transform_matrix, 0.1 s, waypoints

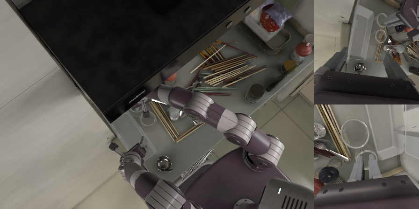R 567 41 137, 5 14 -99, 18 97 14, 16. L 406 175 241, 41 -31 -86, -4 -95 32, 94. Base. Camera 131 207 1579, 26 -16 -95, -63 -77 -4
right matrix: -0.983 0.178 0.048 0.567 0.183 0.974 0.137 0.041 -0.022 0.143 -0.989 0.137; gripper: 0.016
left matrix: 0.912 -0.042 0.408 0.406 0.094 -0.947 -0.307 0.175 0.400 0.318 -0.860 0.241; gripper: 0.094
base: 0.000 0.000 0.000

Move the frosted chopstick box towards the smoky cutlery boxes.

right matrix: -0.993 0.110 0.039 0.559 0.114 0.985 0.130 0.062 -0.024 0.133 -0.991 0.129
left matrix: 0.909 -0.053 0.413 0.406 0.084 -0.948 -0.306 0.175 0.407 0.313 -0.858 0.241
